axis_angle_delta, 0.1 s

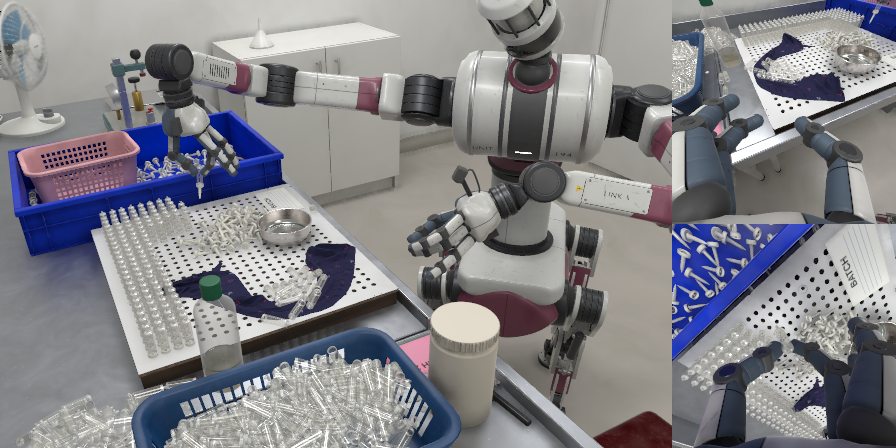R 531 -661 151, -3 9 -100, -19 98 9, 4, tips 0 -9 142, 23 77 145, 0 13 146, -23 85 142. L 658 -152 115, 34 -83 -44, -94 -33 -10, 36, tips 0 22 145, 23 -58 147, 0 -32 147, -23 -88 140. Camera 1611 30 676, -83 -29 -48, -31 95 -4

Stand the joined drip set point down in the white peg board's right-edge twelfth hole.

right position: -0.8 -2.1 -1.4; rotation: -0.07 -0.01 1.00 7.5; gripper: 0.0; thumb: 0.0 2.2 -1.3; index: 0.0 0.0 0.0; middle: 0.0 -3.8 -2.3; ring: 0.0 0.0 0.0
left position: 0.0 0.0 0.0; thumb: 0.0 0.0 0.0; index: 0.0 0.1 0.0; middle: 0.0 0.0 0.0; ring: 0.0 0.0 0.0
